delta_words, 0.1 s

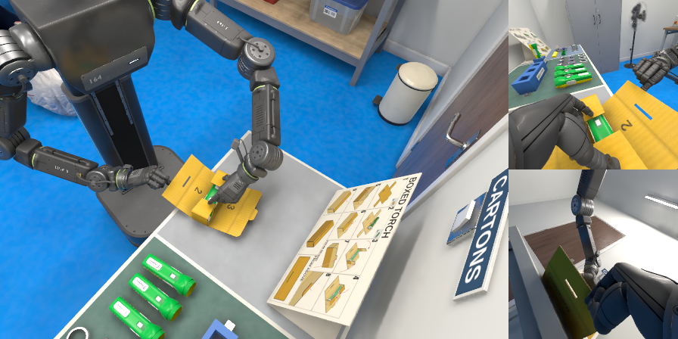R -183 862 478, 85 46 -26, 51 -83 20, 0, tips 18 37 67, 15 38 104, 5 37 63, -8 33 56, -18 33 50. L -43 851 458, -41 86 30, 47 -8 88, 52, tips 17 7 103, 13 -79 106, 5 -37 62, -8 -34 56, -18 -33 50. Base. Camera 917, 6 84 53, 100 -8 0

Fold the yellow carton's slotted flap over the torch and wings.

R right 24 up 22 near 11 tipaway 3 cw 4 tipright 2t500500500i499503501m500500500r500500500l500500500 L down 3 tipaway 0 open 1t499500499i499498499m500500499r499500499l500500500 B500500500
